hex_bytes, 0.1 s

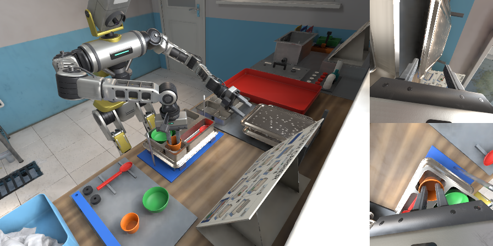R -78 522 567, 0 100 0, -100 0 -6, 21. L 255 557 802, 69 37 -62, 27 -93 -25, 64. Base. Camera 1448, -4 61 79, 100 7 0

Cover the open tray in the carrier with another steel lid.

80A805862800800800C8A7FC7FD8458008008006B6800800800
